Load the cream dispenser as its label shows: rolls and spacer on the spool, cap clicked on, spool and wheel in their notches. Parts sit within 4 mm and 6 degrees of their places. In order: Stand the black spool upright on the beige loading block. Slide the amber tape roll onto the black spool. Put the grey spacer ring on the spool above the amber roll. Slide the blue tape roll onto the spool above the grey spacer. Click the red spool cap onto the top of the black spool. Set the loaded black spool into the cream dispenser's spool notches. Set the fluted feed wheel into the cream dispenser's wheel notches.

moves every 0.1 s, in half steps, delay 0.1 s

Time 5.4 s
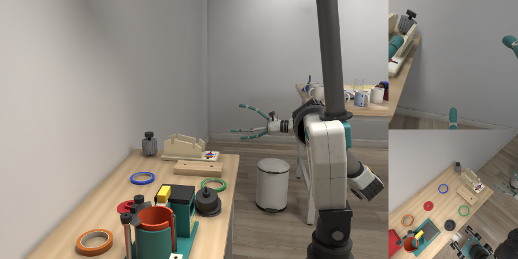C517 R554608630409507541541499591175t500404700i583548700m417548700e666643534

B472509500
hold
hold
hold
hold
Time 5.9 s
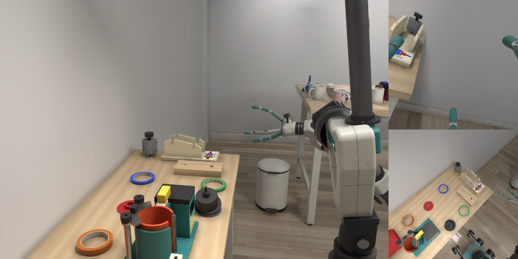C517 R565608623409507541541499591175t500404700i583548700m417548700e677643528

hold
hold
hold
hold
hold
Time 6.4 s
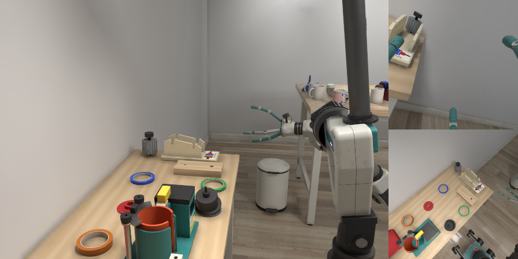C517 R565608623409507541541499591175t500404700i583548700m417548700e677643528

hold
R486492477492490502500t500505500i495497500m505497500
R473486454482480504500t500511500i491495500m509495500
R454480429472466505500t500512500i490494500m510494500
R444476411464458507500t500511500i490495500m510495500
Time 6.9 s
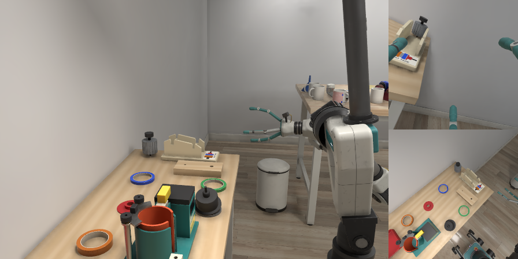C517 R562607619407508535536504593163t500412700i576544700m424544700e677642529

R433472395458450507500t500511500i490495500m510495500
R423470384454446506500t500511500i491495500m509495500
R419468377453442504500t500511500i491494500m509494500
R416468376453442503500t500511500i491494500m509494500e484478600
R416468374454440500500t500511500i490494500m510494500
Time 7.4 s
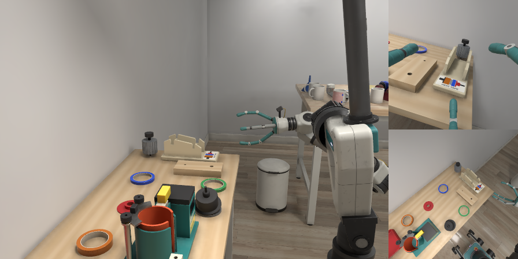C517 R548602595400510498502534594129t500430700i561535700m439535700e679638542

R416468374455440498500t500511500i490495500m510495500
R416468374457442497500t500510500i490495500m510495500
R416468374458442494500t500508500i490495500m510495500
R415468372462444491500t500501500i500499500m500499500e419482616
R413468370463444489500t500504500i496497500m504497500e406474620
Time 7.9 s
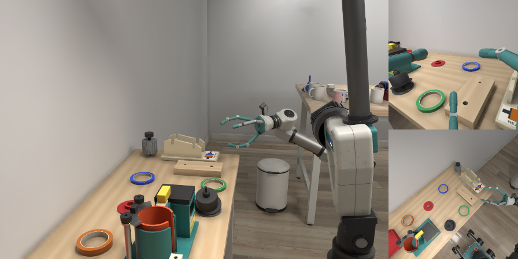C517 R531596567410505456468561573095t500446700i546527700m454527700e670635563

R413468370466444486500t500500499i501500500m499500500e393468620
R414468370467444483500t500501500e378464617
R414466368471446480500e362454615
R416468369476448476500e354442609
R426470379481454474500e359428597
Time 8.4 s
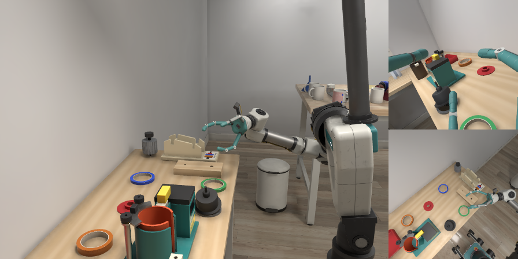C517 R515589539434499425453579540095t500446700i547527700m453527700e647628588

R437474394488462475500
R445474406491468473500
R449474411497470470500e368466534
R451476411502472466500e355484513
R452474408504474461500e343498494
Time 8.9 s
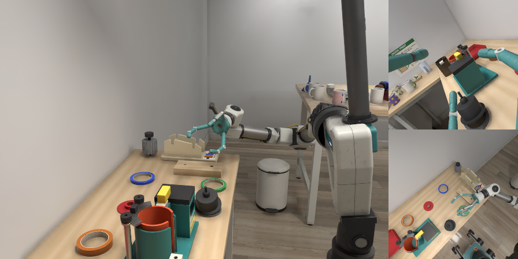C517 R504584517457503410462590521095t500446700i547527700m453527700e619616603

R456474403514478451500e331488485
R460474401525482440500e321468477
R472478412536492430500e334430486
R487486426543504425500
R504498446550518427500
